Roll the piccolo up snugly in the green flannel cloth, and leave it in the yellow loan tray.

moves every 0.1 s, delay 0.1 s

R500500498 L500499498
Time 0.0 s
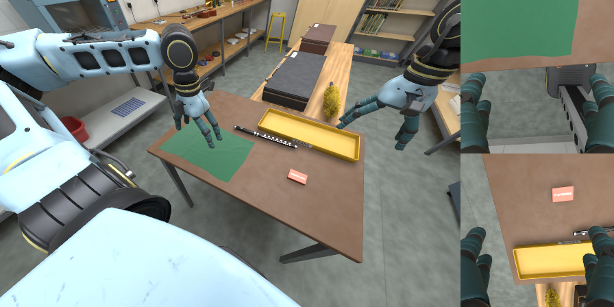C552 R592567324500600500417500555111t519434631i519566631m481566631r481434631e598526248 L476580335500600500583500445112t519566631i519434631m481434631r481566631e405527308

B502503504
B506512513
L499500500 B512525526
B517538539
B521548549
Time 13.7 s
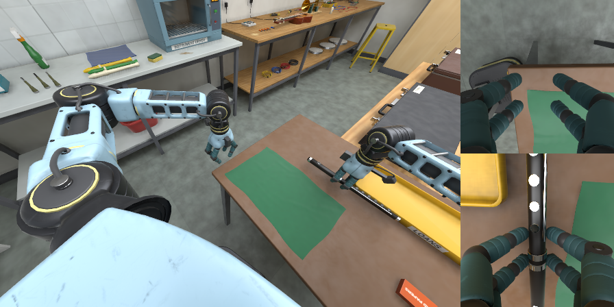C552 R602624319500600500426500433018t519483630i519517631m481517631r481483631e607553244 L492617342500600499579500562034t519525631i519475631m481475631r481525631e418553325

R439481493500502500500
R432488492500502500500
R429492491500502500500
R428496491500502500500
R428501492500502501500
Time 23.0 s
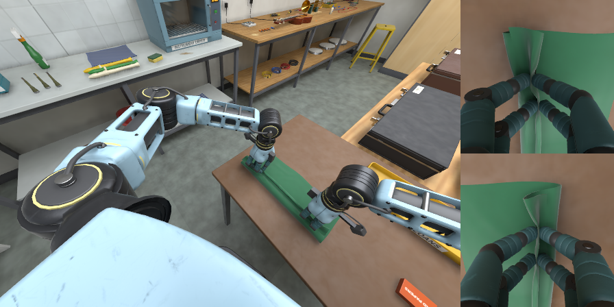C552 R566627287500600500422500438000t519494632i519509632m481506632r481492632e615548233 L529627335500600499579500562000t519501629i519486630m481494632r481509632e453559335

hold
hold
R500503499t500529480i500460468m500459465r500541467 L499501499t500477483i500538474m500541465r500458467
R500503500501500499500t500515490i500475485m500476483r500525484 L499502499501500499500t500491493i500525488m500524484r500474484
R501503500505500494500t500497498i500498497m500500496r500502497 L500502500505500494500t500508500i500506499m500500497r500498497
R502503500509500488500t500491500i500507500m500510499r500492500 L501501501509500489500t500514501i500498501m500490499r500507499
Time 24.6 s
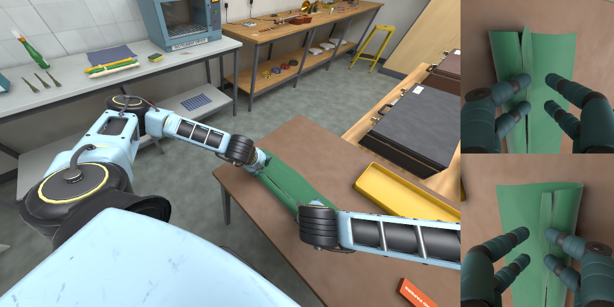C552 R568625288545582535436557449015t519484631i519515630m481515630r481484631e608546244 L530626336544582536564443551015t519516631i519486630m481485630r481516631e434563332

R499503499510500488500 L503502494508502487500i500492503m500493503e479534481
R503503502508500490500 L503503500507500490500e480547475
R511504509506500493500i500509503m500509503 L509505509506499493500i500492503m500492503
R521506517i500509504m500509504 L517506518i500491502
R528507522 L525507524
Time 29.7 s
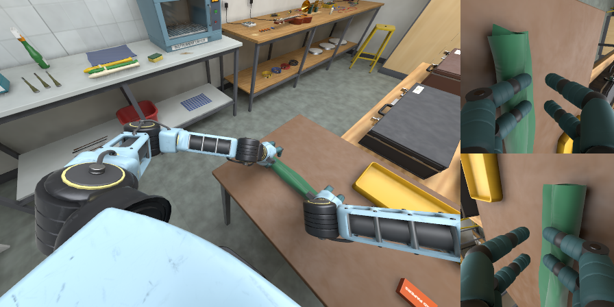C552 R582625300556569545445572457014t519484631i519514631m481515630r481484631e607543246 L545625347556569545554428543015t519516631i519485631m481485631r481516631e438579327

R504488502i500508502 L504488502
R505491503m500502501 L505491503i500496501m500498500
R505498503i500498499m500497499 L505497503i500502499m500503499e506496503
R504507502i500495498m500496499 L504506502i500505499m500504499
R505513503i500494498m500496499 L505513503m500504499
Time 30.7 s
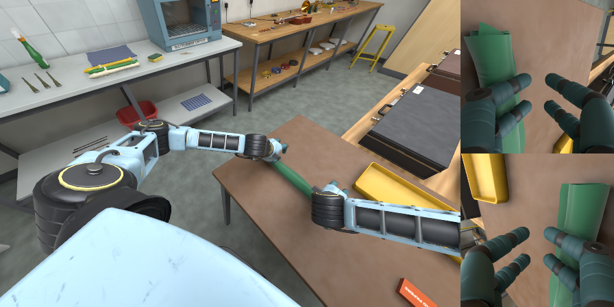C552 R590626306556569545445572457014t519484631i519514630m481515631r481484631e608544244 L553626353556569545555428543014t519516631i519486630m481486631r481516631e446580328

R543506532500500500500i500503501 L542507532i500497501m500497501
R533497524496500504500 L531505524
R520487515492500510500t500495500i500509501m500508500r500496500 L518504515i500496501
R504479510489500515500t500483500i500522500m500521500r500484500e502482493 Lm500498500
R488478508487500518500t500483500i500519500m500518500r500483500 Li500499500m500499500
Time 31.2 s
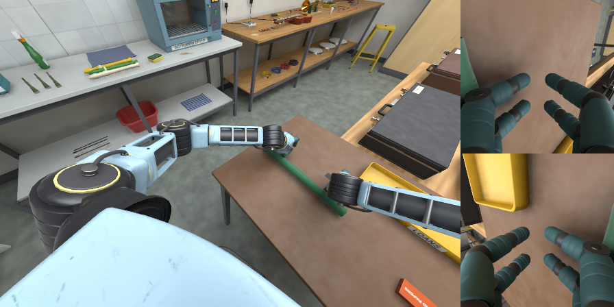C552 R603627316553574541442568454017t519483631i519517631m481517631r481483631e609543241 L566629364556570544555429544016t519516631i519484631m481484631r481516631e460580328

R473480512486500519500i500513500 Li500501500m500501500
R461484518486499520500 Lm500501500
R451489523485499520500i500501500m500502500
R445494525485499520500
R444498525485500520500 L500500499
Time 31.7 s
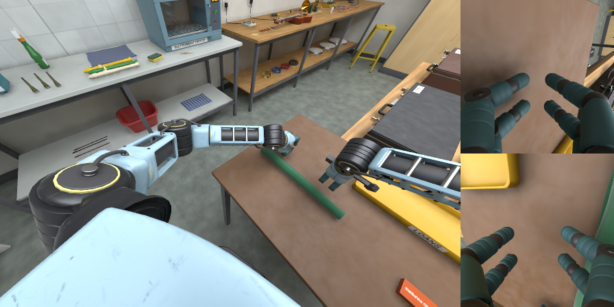C552 R594620321533591526429542444051t519466631i519534632m481534631r481467631e606539244 L567628365556569545554428543016t519516631i519484631m481484631r481516631e460580328

R448502522485500520500
R458506518485500520500
R470508513486500520500
R482507507490500515500
hold
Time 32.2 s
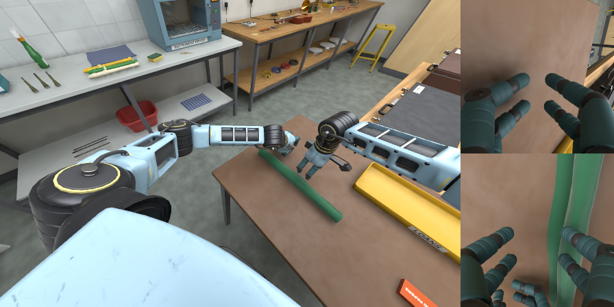C552 R575621329508600505422509438052t519466631i519534632m481534631r481466631e595546256 L567628364556569545554428543016t519516631i519484631m481484631r481516631e461581328

hold
hold
hold
hold
hold
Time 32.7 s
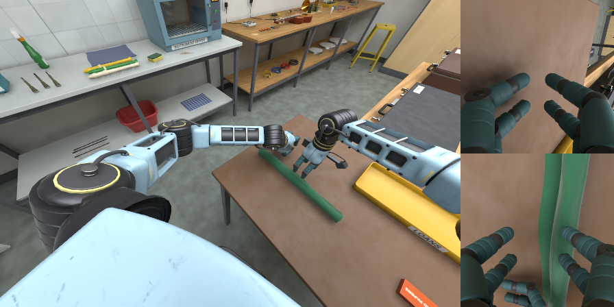C552 R573622330500600500422500438052t519466631i519534632m481534631r481466631e593549258 L567628364556569545554428543016t519516631i519484631m481484631r481516631e460581328

hold
L499489498
L496479496
L487477489
L477482481e475492505
L468488475
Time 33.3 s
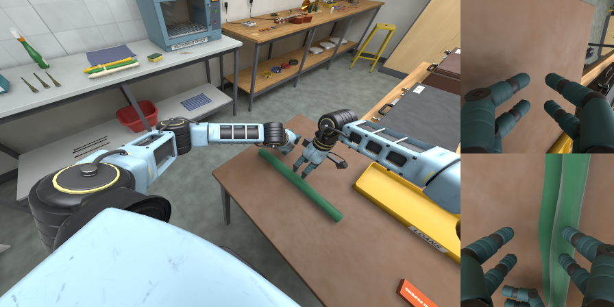C552 R573622330500600500421500438052t519466631i519534632m481534631r481466631e593549258 L565624363556569545554428543016t519516631i519484631m481484631r481516631e459579328

L463492471
L459497467
L457503466
L467511473
L483517486
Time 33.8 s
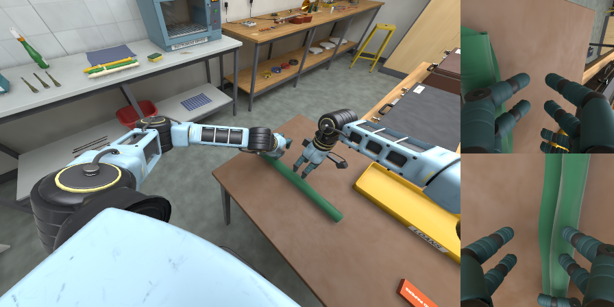C552 R573622330500600500421500438052t519466631i519534632m481534631r481466631e593549258 L552621353556569545554428543016t519516631i519484631m481484631r481516631e444578328

L504516502
L521512514
L531508522
L535507526i500497501
L536507527i500495501m500496501e539499503
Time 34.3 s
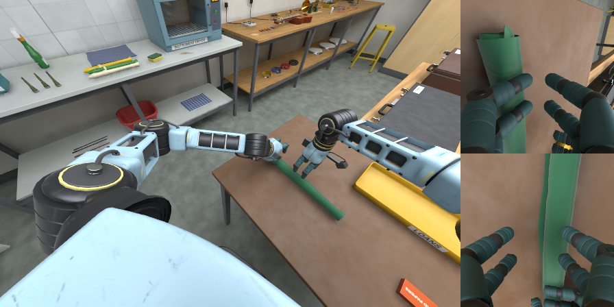C552 R573622330500600500421500438052t519466631i519534632m481534631r481466631e593549258 L553625353556569545554428543013t519516631i519488630m481487630r481516631e445580328

L534506526m500495501
L525505519i500493502m500494501
L515504511i500493502m500493501
Lm500494501
L502504502i500495501m500495501
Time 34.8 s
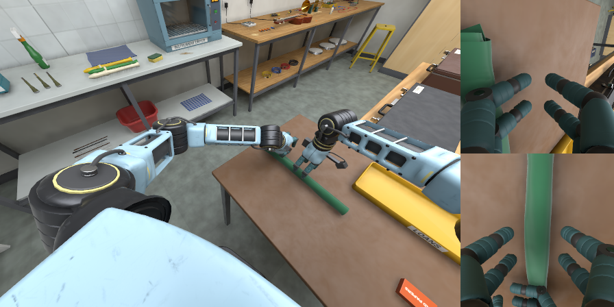C552 R573622331500600500421500438052t519466631i519534632m481534631r481466631e593549259 L564627362556570544555429544015t519516631i519485631m481485631r481516631e458579329

hold
hold
R501510500
R502521501500501500500 Li500497500
R502528501
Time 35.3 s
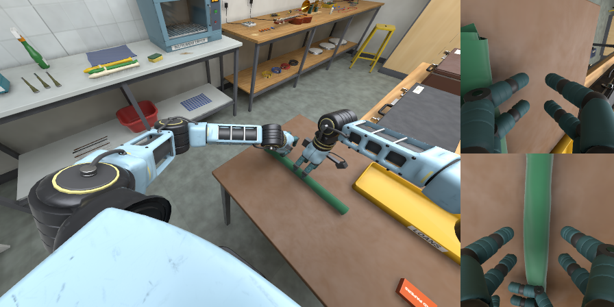C552 R573623331500600500421500438052t519466631i519534632m481534631r481466631e593550259 L564627363556570544555429544017t519516631i519483632m481483631r481516631e458579329

R502528501
R501521500 Li500498500m500498501
hold
hold
Rt500505500i500495500m500495500r500505500 Lm500499500
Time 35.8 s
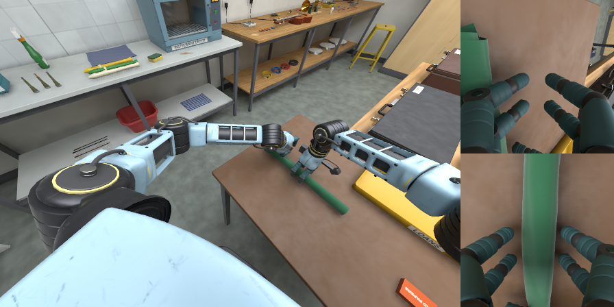C552 R573632331500600500421500439052t519466631i519534632m481534631r481466631e591555260 L564627363556570544555429544017t519516631i519483631m481482632r481516631e458579329

hold
Rt500505500i500495500m500495500r500505500 Lm500500499
Rt500505500i500494500m500495500r500505500
Rt500505500i500494500m500495500r500505500
Rt500505500i500494500m500495500r500505500
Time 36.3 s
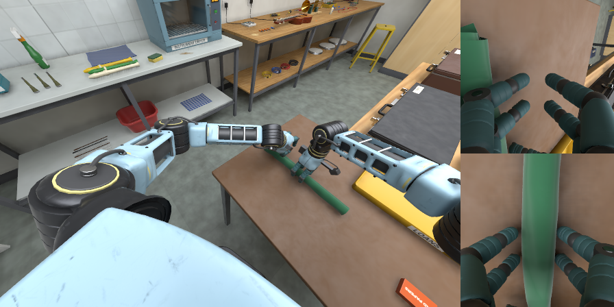C552 R573632331500600500421500439041t519472631i519529632m481529631r481471631e591555260 L564627363556570544555429544017t519516631i519484631m481484631r481516631e458579329

Rt500505500i500494499m500494500r500505500 Li500498501m500499501
Rt500505500i500494499m500494500r500505500
Rt500505500i500494500m500494500r500505500
Rt500505500i500494500m500494500r500505500
Rt500505500m500494500r500505500
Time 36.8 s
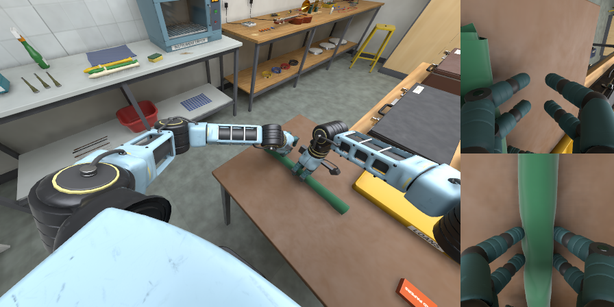C552 R573632331500600500421500439027t519479631i519523631m481523632r481478631e591555260 L564627363556570544555429544016t519516631i519484631m481485631r481516631e458579329

Rt500506500i500493499m500493499r500505500
Rt500501499m500492499r500505500 Li500497500m500497500
Rt500501499i500497499m500497499r500506500
Rr500507499
Rt500508497i500490496m500489496r500510496
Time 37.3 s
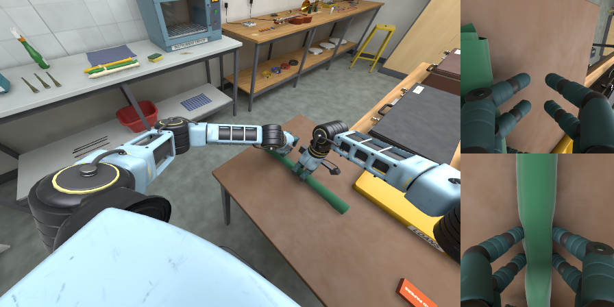C552 R573632331500600500421500439026t519479632i519521632m481522633r481480632e591555260 L565627363556570544555429544016t519516631i519485631m481485631r481516631e458579329

Rt500517494i500476490m500475490r500523490
Rt500524489i500464481m500463481r500534481
Rt500525488i500462479m500461479r500536479 Li500496501m500497501
Rt500525489i500462480
hold
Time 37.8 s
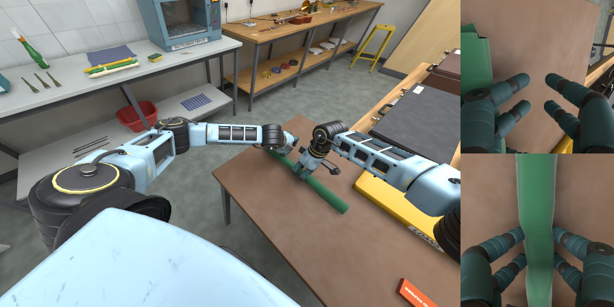C552 R574632331500600500421501439024t519481631i519521632m481522632r481482632e591555260 L565627363556570544555429544016t519516631i519484631m481484631r481516631e458579329

Rr500535480
Lm500498500
Li500498500
hold
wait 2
R500499500 Li500498500
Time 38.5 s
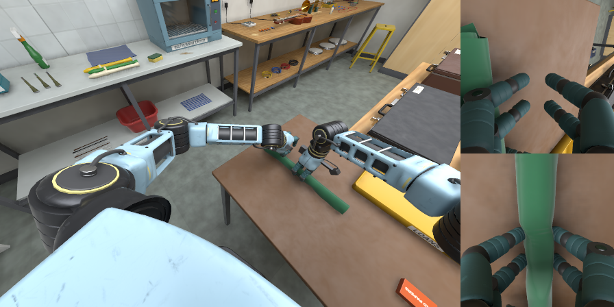C552 R573632331500600500421500439023t519481630i519521632m481522632r481482632e591555260 L564627363556570544555429544017t519516631i519484631m481484631r481516631e458579329

hold
hold
Lm500499500
hold
hold
Li500498501
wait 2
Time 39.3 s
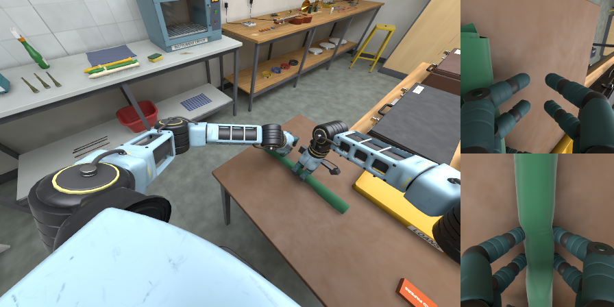C552 R574632331500600500421500439023t519481630i519521632m481522632r481482632e591555260 L564627363556570544555429544016t519516631i519484631m481484631r481516631e458579329

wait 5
Lm500497500
Li500497500
hold
Lm500497501
hold
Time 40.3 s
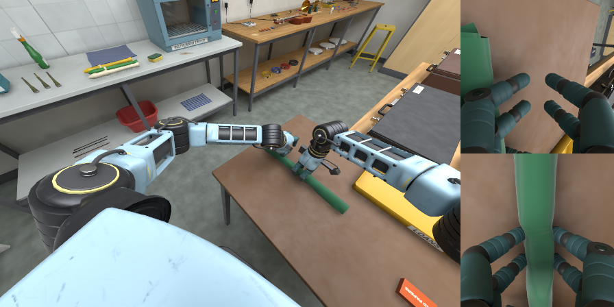C552 R574632331500600500421500439024t519481630i519521632m481522632r481482632e591555260 L564627363556570544555429544016t519516631i519484631m481484631r481516631e458579329

hold
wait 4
L500489500498500502500
R500496500 L499472501496500505500i500497501
R503480498 L496453503494500508500m500499500
R507463495501500499500 L490441505493500510500i500501500m500501500
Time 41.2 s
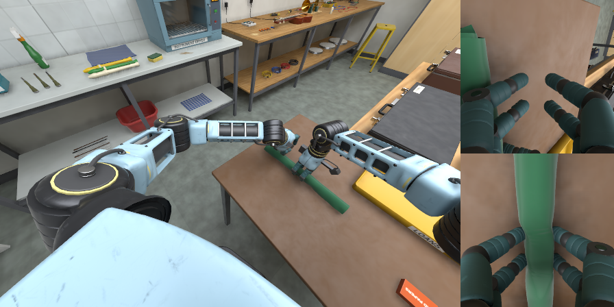C552 R573632331500600500421500439023t519481630i519521632m481522632r481482632e590555259 L564623363553573542557432546018t519516631i519482631m481482632r481516631e459578329

R516455490502500498500 L479439510492500511500
R526457485502500497500 L468444516491500511500m500502500
R540469479502500497500 L457457522491500511500i500502500
R551480474502499497500 L450470526491501511500
R560489470502499497500e533488464 L447482528491501511500i500501500
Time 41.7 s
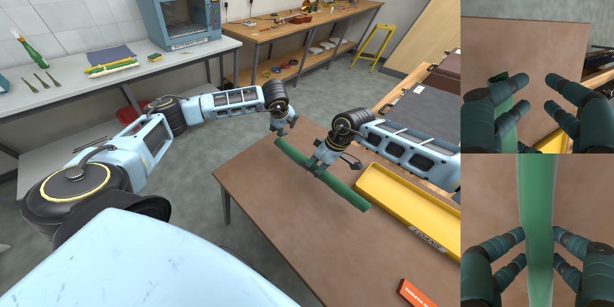C552 R582618327503600503421504439023t519481630i519521632m481522632r481482632e598546254 L554603368542584534566446553017t519516631i519483631m481484631r481516631e457566333

R564493468503499497500 L447489528491500511500
R566495467503499496500 L453494525491500512500
R566496467 L461496520492500511500
R566496467502499496500 L475498513494500508500
R566496467502500496500
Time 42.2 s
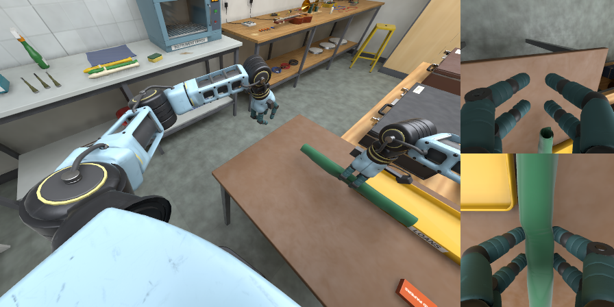C552 R608615315507600507422510438023t519481630i519521632m481522632r481482632e611543239 L535600378530593523573462558016t519516631i519484631m481484631r481516631e450561334

R566496467502500496500
R566496467502499496500
R566496468502499497500
R565498468502499497500 L499499499
R564500469
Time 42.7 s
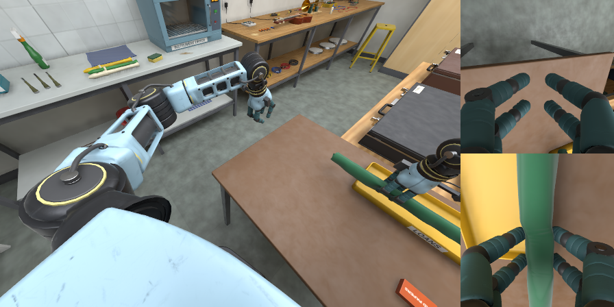C552 R633614304511599510424515437023t519481630i519521632m481522632r481482632e618543225 L533600379527594521574466558016t519516631i519484631m481484631r481516631e450560334

R562503469501500498500e504504484
R561505470
R560507470
R561507470
R557507472
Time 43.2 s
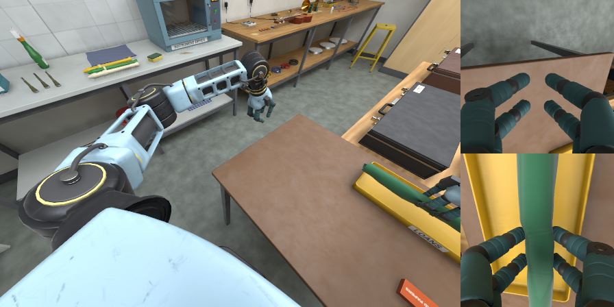C552 R658616292512599511424517437023t519481630i519521632m481522632r481482632e620545218 L533599379527594521573466558016t519516631i519484631m481484631r481516631e450560335

R541505479
R523502488
hold
hold
hold
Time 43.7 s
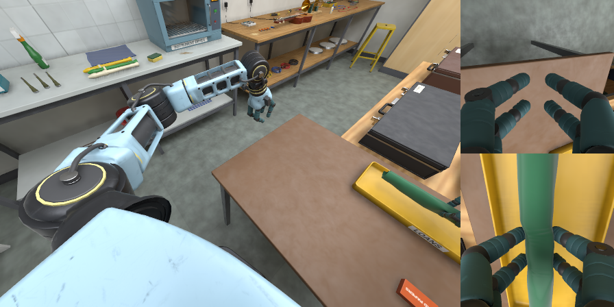C552 R671617286513599511424517437023t519481630i519521632m481521632r481482632e619548219 L533599379527594521574466558016t519516631i519484631m481484631r481516631e449560335

hold
hold
hold
L498500500
R497498499 L497500500
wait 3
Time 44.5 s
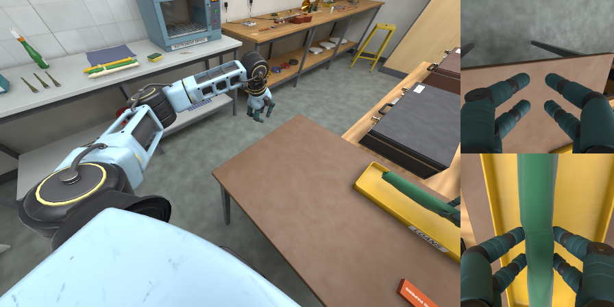C552 R671617286513599511424517437023t519481630i519521632m481521632r481482632e619548219 L533599379527594521574466558016t519516631i519484631m481484631r481516631e449560335

hold
R498510499
R498521499
R496529498
R495529497
R492525495
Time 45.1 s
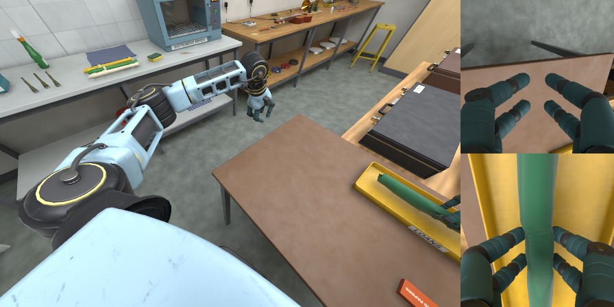C552 R671624286513599511424517437023t519481630i519521632m481521632r481482632e619550220 L533599379527594521574466558016t519516631i519484631m481484631r481516631e449560335

R491520494i500463480m500463480
Rt500516493i500472487m500472487r500525487
R495504496501501500500t500501499i500492497m500492497r500505497
Rt500490500i500507499m500507499r500490499
Rt500488501i500510500m500510500r500487500
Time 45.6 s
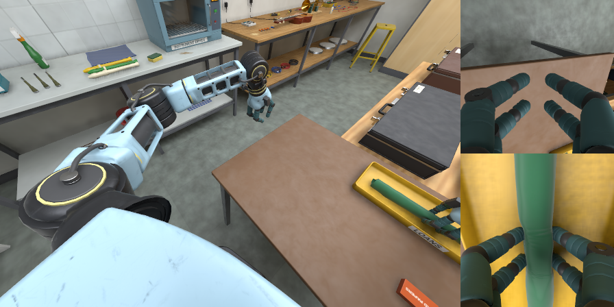C552 R669630285513598511424517438024t519480630i519521631m481521631r481481631e620553218 L533599379527594521574466558016t519516631i519484631m481484631r481516631e449560335

Rt500488501i500512500m500511500r500486500
Rt500495500i500507500r500492500
Rt500499500i500502500m500502500r500498500
Rt500501500
hold
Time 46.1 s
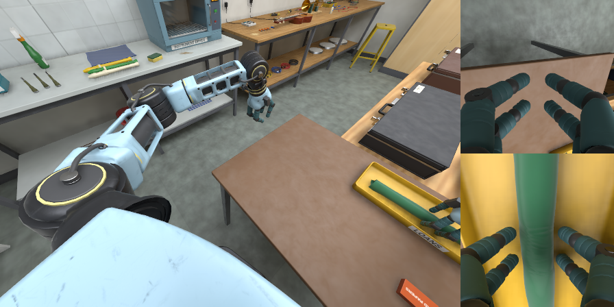C552 R669630285513598511423517438045t519469631i519531631m481531631r481469631e620553217 L533599379527594521574466558016t519516631i519484631m481484631r481516631e449560335

hold
R497488498
R496476497
R494464495
R493458494
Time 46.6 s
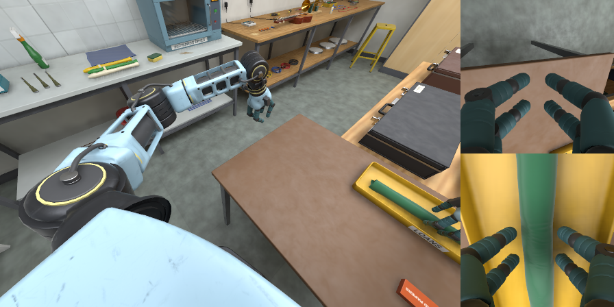C552 R668626284513598511423518438044t519470631i519530631m481531631r481470631e620552216 L533599379527594521574466558016t519516631i519484631m481484631r481516631e449560335

R492450493
R491444493
R490439492e500476484
R489440491499500500500e499475487
R491455493e499482493
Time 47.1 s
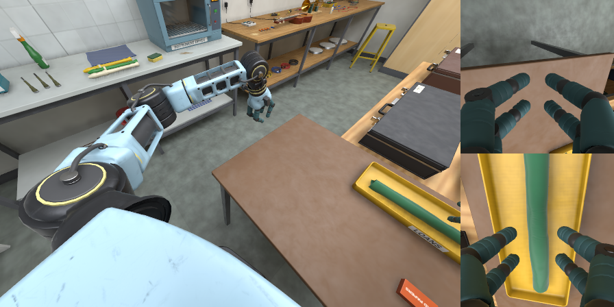C552 R665607282514598512423518438044t519470631i519530631m481530631r481470631e621544209 L533599379527594521574466558016t519516631i519484631m481484631r481516631e449560335

hold
R497489498
hold
hold
hold
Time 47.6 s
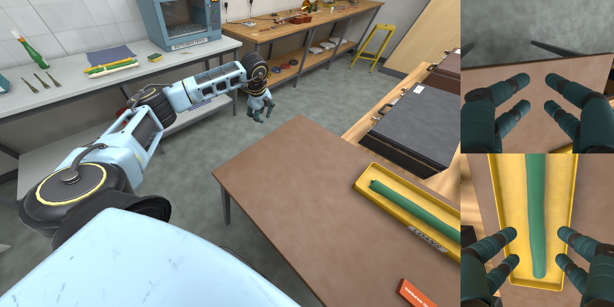C552 R664598281514598511423517438044t519470631i519530631m481530631r481470631e621540206 L533599379527594521574466558016t519516631i519484631m481484631r481516631e449560335

hold
hold
hold
hold
hold
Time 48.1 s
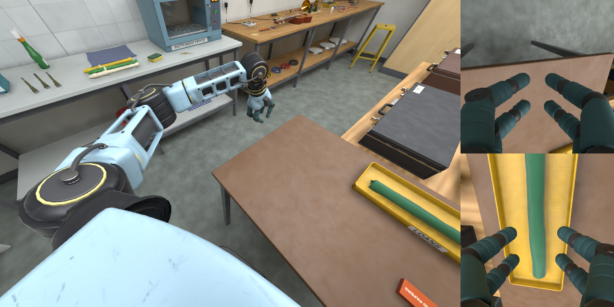C552 R664598281513598511423517438044t519470631i519530631m481530631r481470631e621540206 L533599380527594521573466558016t519516631i519484631m481484631r481516631e449560335

hold
hold
hold
hold
hold
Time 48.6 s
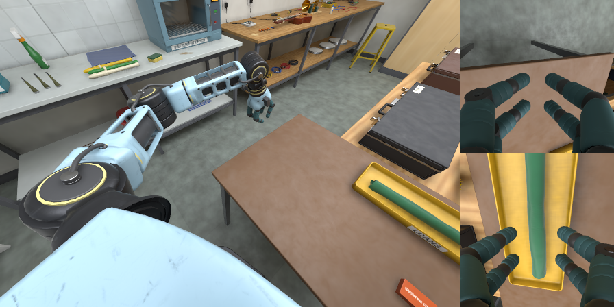C552 R664598281513598511423517438044t519470631i519530631m481530631r481470631e621540206 L533599379527594521573466558016t519516631i519484631m481484631r481516631e449560335

done
